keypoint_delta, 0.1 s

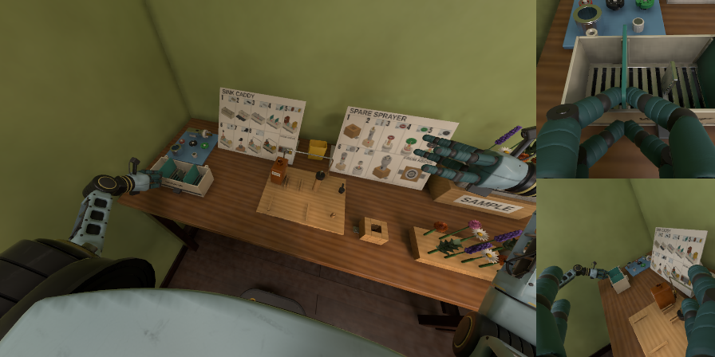R 348 275 275, -84 7 54, 52 41 75, 112, tips 19 -66 131, 19 66 131, -19 66 131, -19 -66 131. L -466 606 457, 19 67 71, 96 3 -28, 0, tips 19 5 131, 19 -9 131, -19 -7 130, -19 4 130. Base. Camera 696, 0 80 60, 100 0 0

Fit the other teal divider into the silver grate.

R500500500500500500500500500 L501507500499499501499499500t500487493i500520489m500517491r500483490 B500500500
